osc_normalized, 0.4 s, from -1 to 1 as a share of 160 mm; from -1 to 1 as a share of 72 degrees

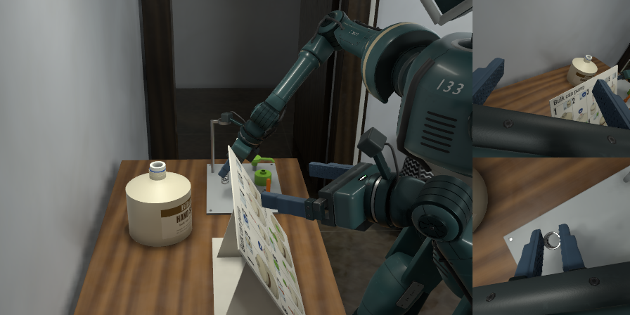R 375 -527 85, 47 -26 -85, -48 -88 0, 20. L 440 195 437, 60 -78 -19, -80 -60 -2, 110. Base. Camera 694 850 821, -22 -87 -44, -97 24 1

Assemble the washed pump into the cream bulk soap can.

[0.367, 0.211, 0.383, -0.001, 0.000, 0.046, 0.72, 0.000, 0.000, 0.000, 0.000, 0.000, 0.000, -1.00, 0.000, 0.000, 0.000]
